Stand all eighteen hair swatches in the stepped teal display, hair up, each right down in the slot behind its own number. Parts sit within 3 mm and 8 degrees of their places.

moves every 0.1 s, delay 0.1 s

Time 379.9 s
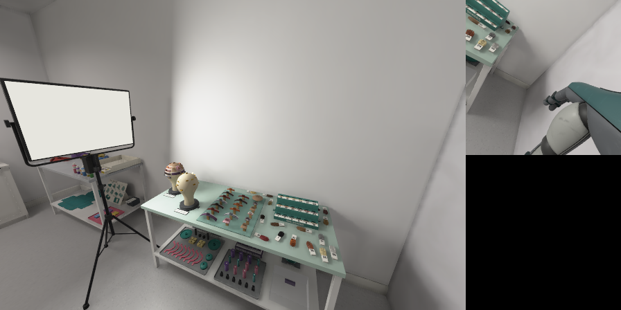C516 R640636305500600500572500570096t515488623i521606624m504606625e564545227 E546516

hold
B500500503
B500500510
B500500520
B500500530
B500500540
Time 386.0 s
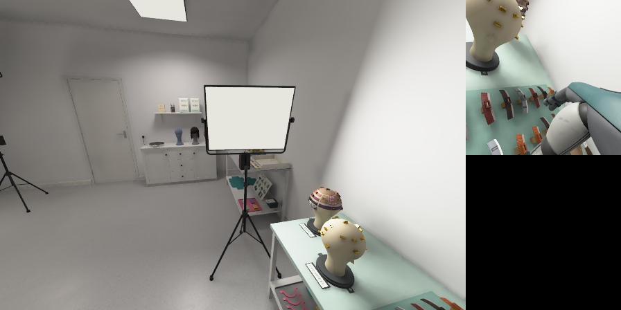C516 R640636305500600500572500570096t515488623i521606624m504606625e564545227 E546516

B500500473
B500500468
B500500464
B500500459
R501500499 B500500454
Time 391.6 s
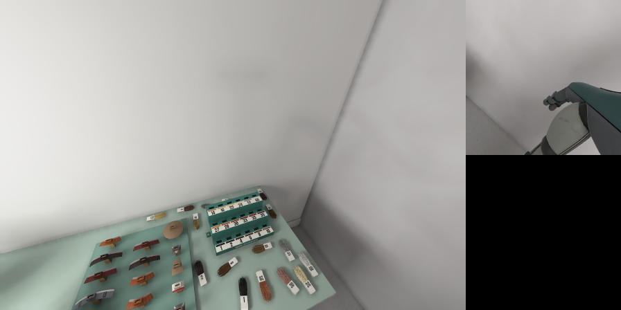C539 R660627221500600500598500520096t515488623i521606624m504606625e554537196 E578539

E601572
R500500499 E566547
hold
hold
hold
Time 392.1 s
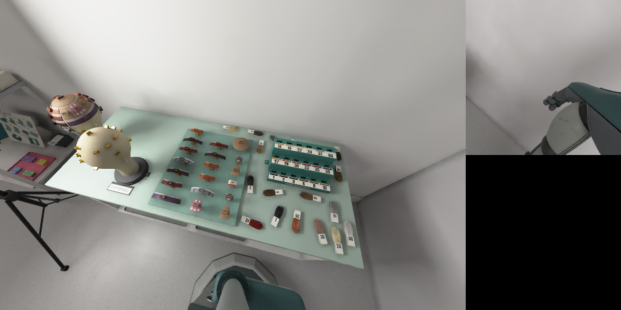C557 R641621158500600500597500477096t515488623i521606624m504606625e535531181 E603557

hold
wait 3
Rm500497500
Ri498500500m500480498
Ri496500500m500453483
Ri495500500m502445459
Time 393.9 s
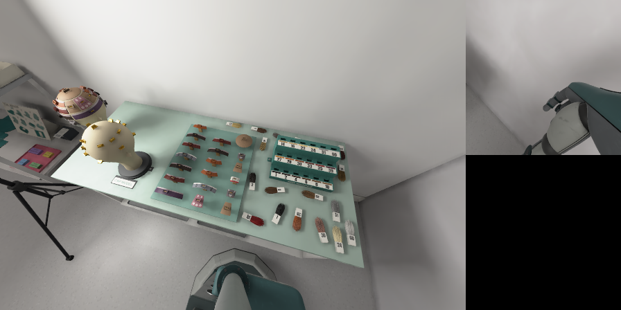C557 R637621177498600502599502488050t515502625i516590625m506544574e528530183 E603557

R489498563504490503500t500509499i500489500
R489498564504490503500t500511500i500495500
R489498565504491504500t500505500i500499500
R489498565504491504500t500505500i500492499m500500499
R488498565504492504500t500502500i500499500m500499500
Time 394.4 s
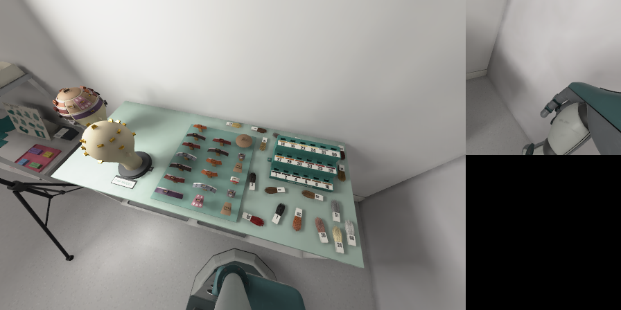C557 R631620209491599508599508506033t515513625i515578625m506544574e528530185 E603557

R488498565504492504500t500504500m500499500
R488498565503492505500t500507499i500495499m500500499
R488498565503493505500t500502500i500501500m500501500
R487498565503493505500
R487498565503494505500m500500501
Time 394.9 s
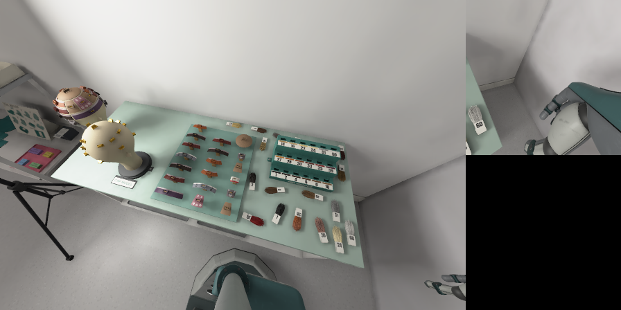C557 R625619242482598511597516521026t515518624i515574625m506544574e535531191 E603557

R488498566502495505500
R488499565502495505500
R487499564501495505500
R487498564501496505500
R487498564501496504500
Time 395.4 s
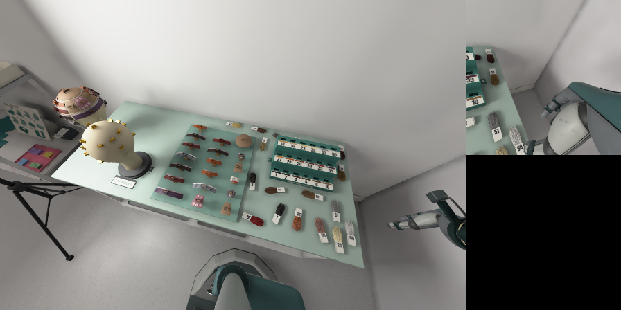C557 R619618275471595511592524531028t515517625i515577625m506544574e545535205 E603557

R487498564501497504500
R487499563501497504500
R487499563500497504500
R487498563500497503500
R487498562500498503500
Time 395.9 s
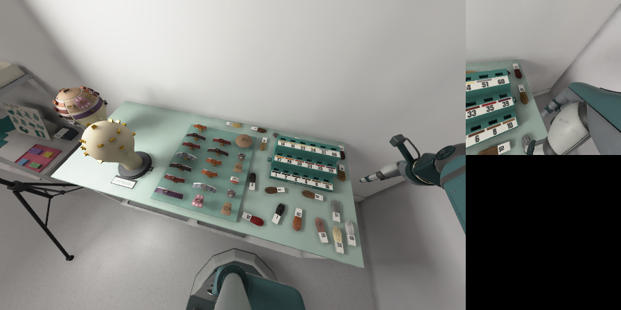C557 R613617309463593509588531536028t515517625i515577625m506544574e553547225 E603557

R487499559500498503500
R488499556500498502500
R490498549501498501500
R492498539501498501500
R495498522
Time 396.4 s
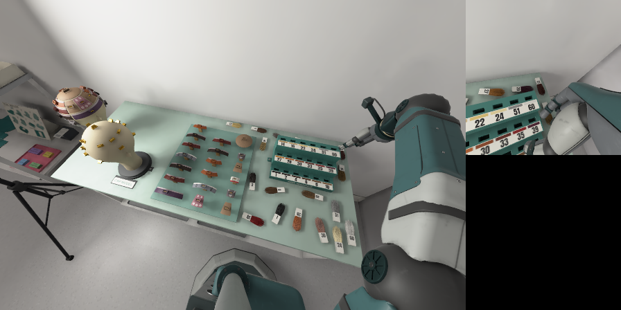C557 R607616337459591506585536540028t515517625i515577625m506544574e559570246 E603557

R497499508
hold
hold
R500500501
B500500505
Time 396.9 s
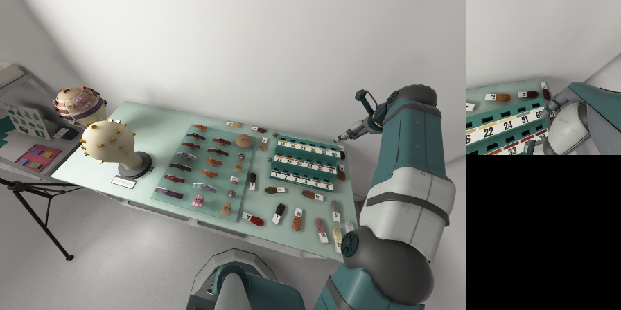C557 R606616341459591506584536540028t515517625i515577625m506544574e559573248 E603557

B501500516
B502500529
R499500500 B503500540
R499499500500499500500 B503500550
R499499500 B504500559
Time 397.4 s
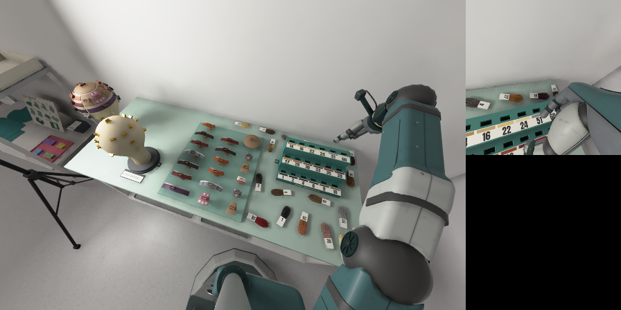C557 R606616342459591507584536540028t515517624i515577625m506544574e558573249 E603557

R499500500 B505500566
R499500500 B505500571
B505500575
B505500578
B505500579
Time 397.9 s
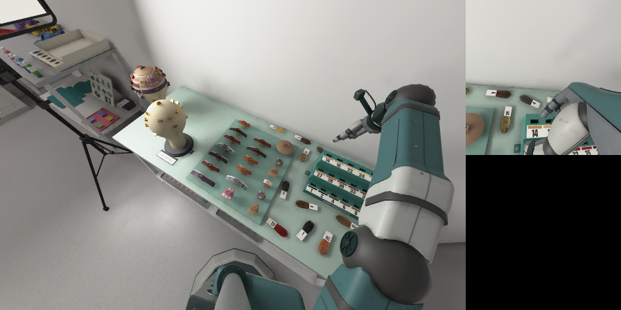C557 R605616342459591506584536541028t515517624i515577625m506544574e558573249 E603557

B505500577
B505500573
B505500568
B504500562
B504500554
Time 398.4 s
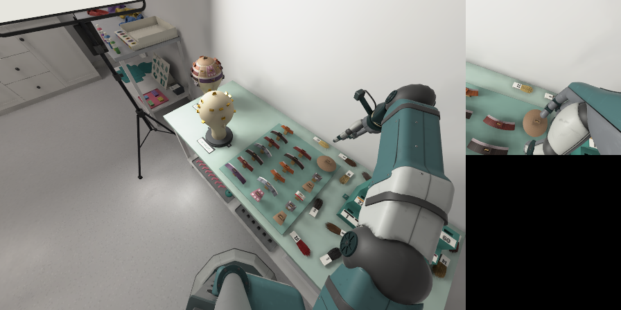C557 R606616342459591506584536541028t515517625i515577625m506544574e558573249 E603557

B503500543
R501500499 B502500532
B501500521
R501499500 B501500510
R502499499
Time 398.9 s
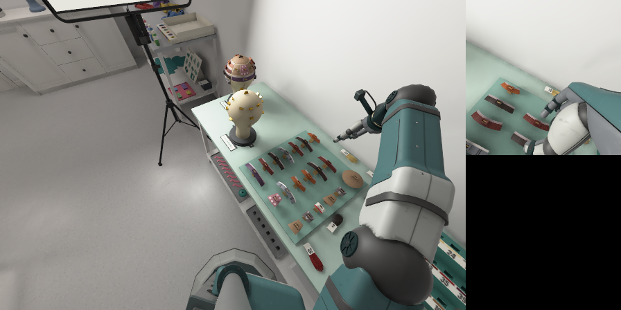C557 R606616342459591506584535541028t515517625i515577625m506544574e560573248 E603557

R501500499
hold
hold
hold
E496500
E481498
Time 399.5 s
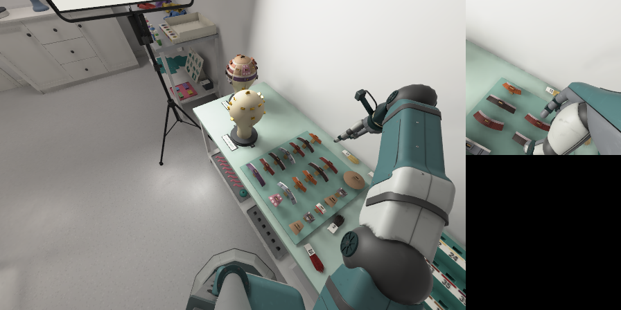C557 R606616342459591506584535541028t515517625i515577625m506544574e559573248 E603557

E455496
E424494
E394492
E369490
E351488
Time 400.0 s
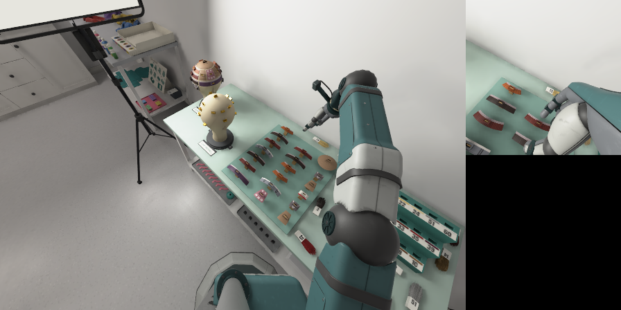C556 R563616370459591492565535567028t515517625i515577625m506544574e551574266 E584556

E341487
E339487
E346488
E361489
E384491
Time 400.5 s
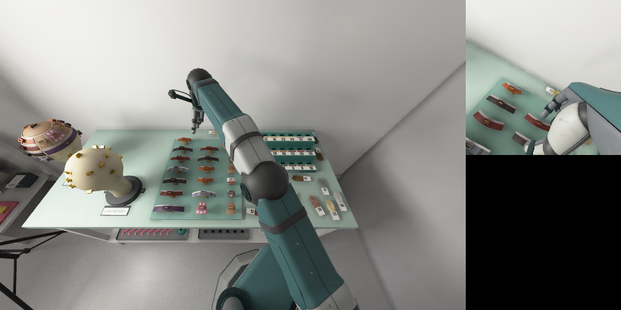C552 R441617368479591464494535593028t515517625i515577625m506544574e510575290 E535552

E414493
E447495
hold
hold
hold
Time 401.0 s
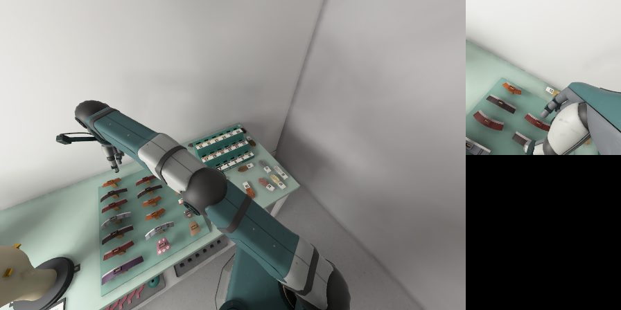C550 R394618335494591459460535584028t515517625i515577625m506544574e488575288 E514550

hold
hold
hold
R509500514501501500500t500499500
R518499530502502501500
R525499541503502501500
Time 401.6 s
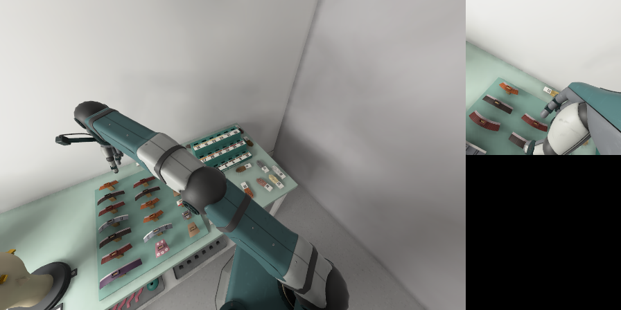C550 R397618341493591460460534585029t515517624i515577625m506544574e490574290 E513550

R529499547504500501500
R531500552505499500500
R533499554506499500500
R533499555507498501500
R533499555508497500500
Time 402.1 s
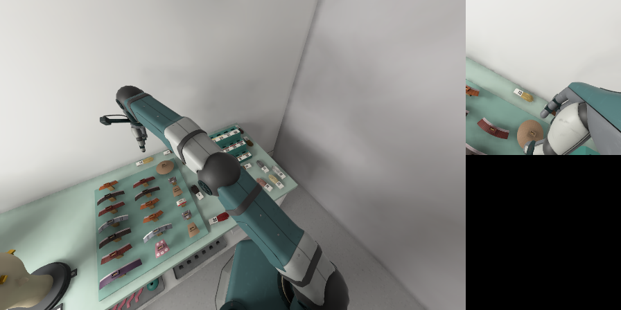C550 R414618368493595470459525588029t515516624i515577625m506544574e497575301 E513550

R533501555509496499500
R533505554509495499500
R530516549509495498500
R526530544509494498500
R521544537509493498500
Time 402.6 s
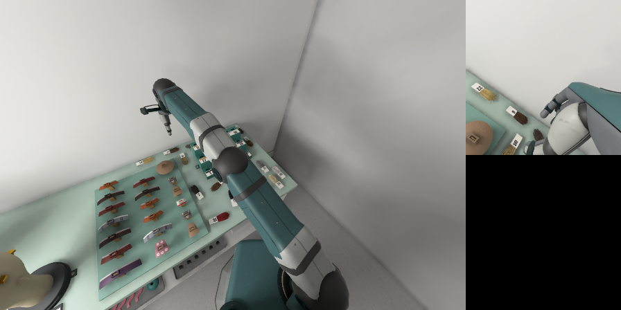C550 R430625396498599485451512586029t515516624i515577625m506544574e503583312 E513550

R519551530509492497500
R517554527509492497500
R516555527508493497500
R516554526507495498500
R515551524506496498500
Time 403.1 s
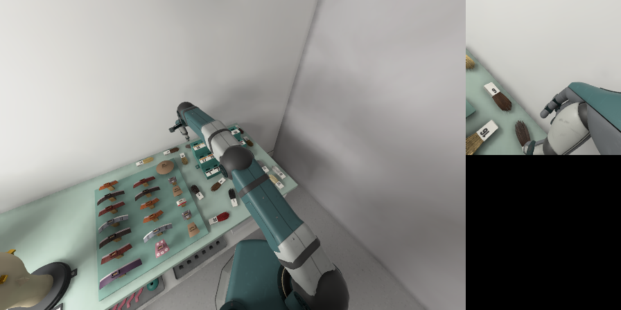C550 R439654411504600500441503580029t515516624i515577625m506544574e506591317 E513550

R513543521505497498500
R510535518504498499500
R506520510
R503506503501500500500
hold
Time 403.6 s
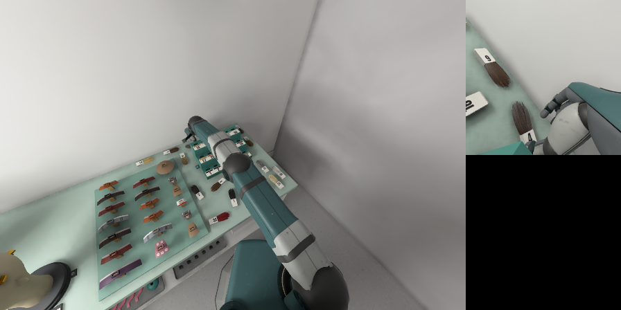C550 R444669419507600505438500579029t515516624i515577625m506544574e507602321 E513550

hold
R500504500
R500508500500499500500
R500511499501499499500
R500511499
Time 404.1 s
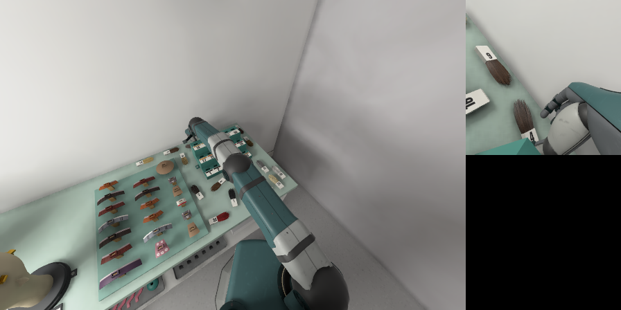C550 R444672419507600506437500578029t515516624i515577625m506544574e507603322 E513550

R500510499500499500500
R500509500
R500506500500500500500
hold
hold
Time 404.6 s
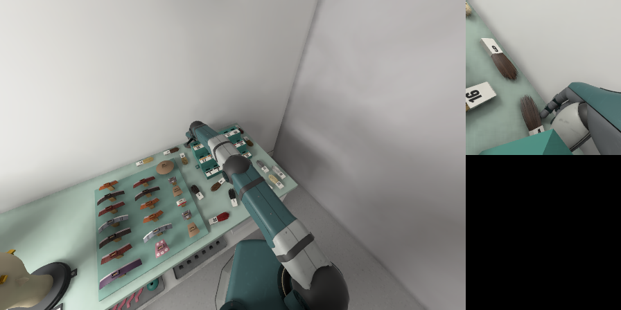C550 R444676419507600506437500578029t515516624i515577625m506544574e507605322 E513550

Rt500506500i500496500
hold
Ri500496500
Rt500505500i500496500
Rt500504500i500496500
Rt500505500i500496500
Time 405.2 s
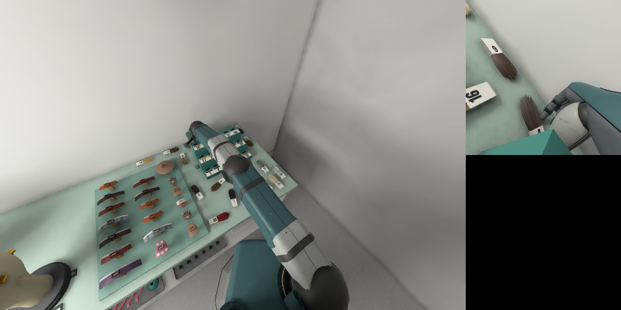C550 R444676419507600506437500578018t515524625i515571625m506543574e507605322 E513550

Rt500505500i500496500
Rt500505500i500496500
Rt500505500i500496500
Rt500505500i500496500
Rt500503499i500498499m500500499
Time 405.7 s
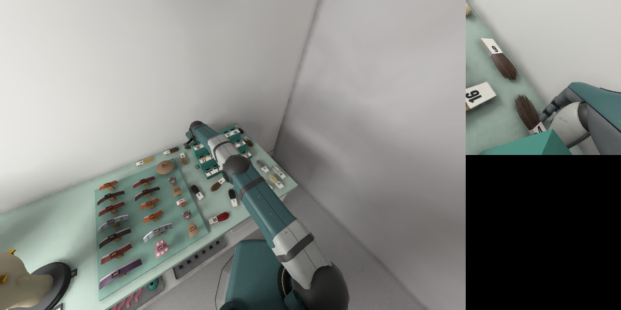C550 R444676419507600506437500578011t515529625i515567626m506543574e507605322 E513550

Rm500500498
R500499500m500500497
R500494500
R500487499
R502477497
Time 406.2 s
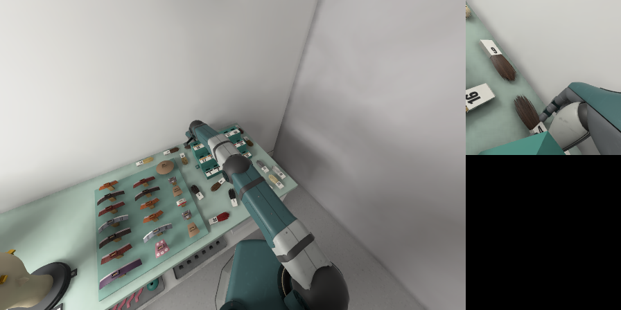C550 R444673419507600506437500578011t515529624i515567625m506543571e507603322 E513550

R504468494
R507459489
R509453486
R510450484
R511453483
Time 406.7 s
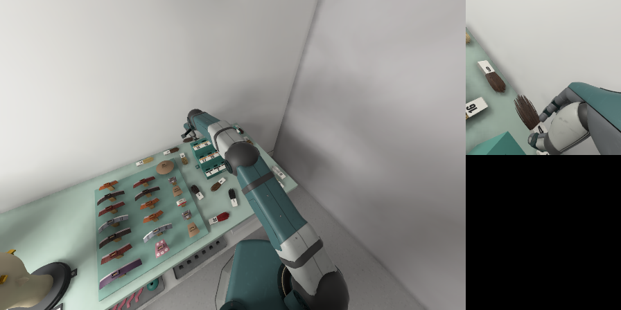C550 R448651413507600507437499578011t515529624i515567625m506543571e511580316 E513550

R513462474
R515474465499499499500
R516493458500498499500
R517511455500498500500
R517519454499498500500
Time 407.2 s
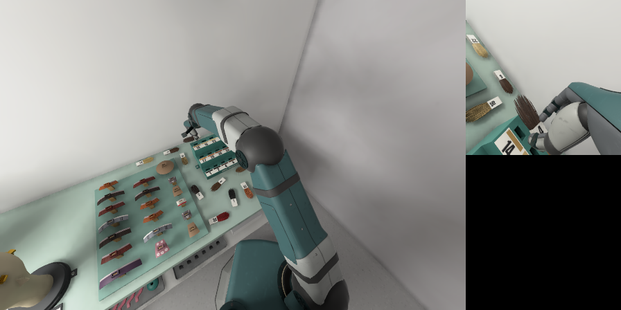C550 R456642394507599507435499576011t515529624i515567625m506543571e518557301 E513550

R516521454499498499500
R516522454499498499500
R516522454499498500500
R516521454499498500500
R515520454499497499500
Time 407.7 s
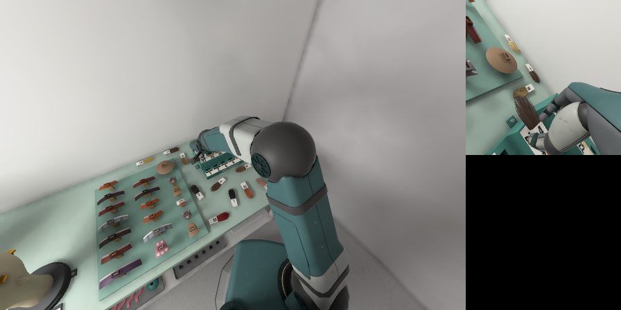C550 R464653369506600507432499574011t515529624i515567625m506543571e524547290 E513550

R515521454499497499500
R516521454500497500500
R516521454500497500500
R515521454499496499500
R515521454499496499500
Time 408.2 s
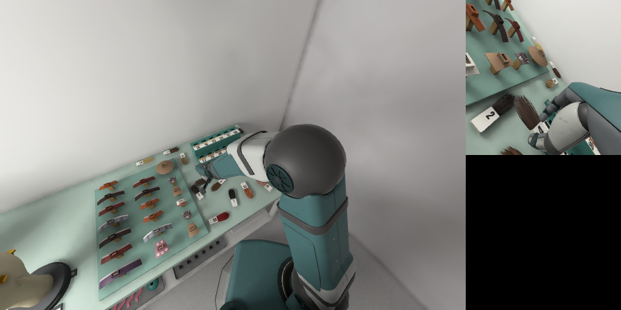C550 R473665344506599508428499569011t515529624i515567625m506543571e526542281 E513550

R515520457499496500500
R510519470
R504517485500498500500
R501514495500498499500
R500510498t500501500m500500499
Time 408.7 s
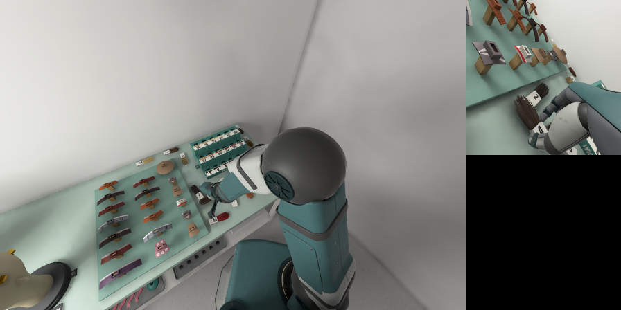C550 R478674331507599508424500565011t515529624i515567625m506543571e524542281 E513550

R499506499500499500500i500499500
Rt500499500i500501500m500500501
Rt500497500i500504500m500500501
Rt500495500i500505500
hold
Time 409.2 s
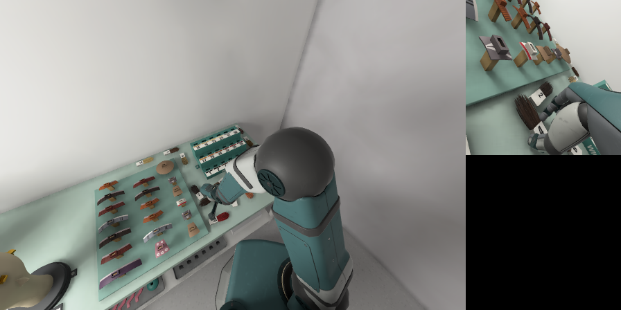C550 R477676330507599508424500565015t514527624i515571625m506543572e523543282 E513550

R501500500500500500500i500501500
Rt501497500i500499500
R500499500
R500494500
R500488500t500498500m500500501
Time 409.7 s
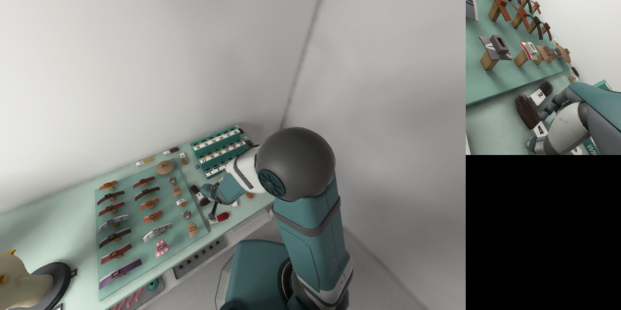C550 R477675330507599508424500565020t515522624i515571625m506543572e524543281 E513550

R500485500i500501500m500500502
R500485500
R500491500
R500497500m500500501
hold
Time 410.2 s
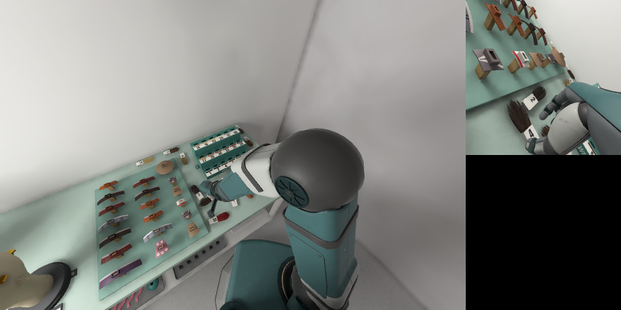C550 R477669330507599508424500565022t515521624i515572625m506543574e527540278 E513550

hold
hold
B508500499
B518500498
B523500497
B515500498
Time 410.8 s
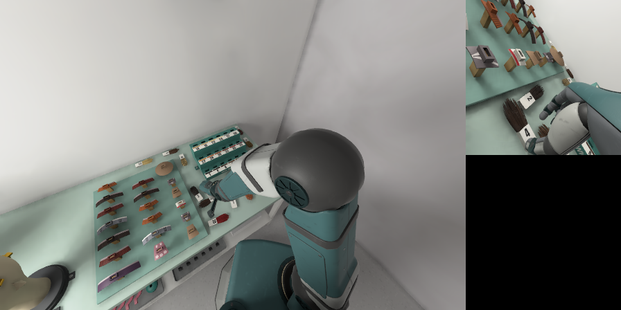C550 R477669330507599508424500565022t515521624i515572625m506543574e527540279 E513550

hold
hold
hold
hold
hold
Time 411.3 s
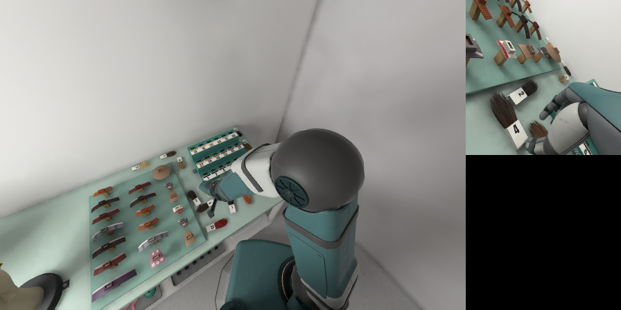C550 R477669330507599508424500565022t515521624i515572625m506543574e527540278 E513550

R498494515500503500500t500502500i500499500
R496487531499506501500t500503500
R495483543499509502500m500500498
R495480550499510502500t500502500i500499500m499500500
R495478555498510502500t500499500m500500501
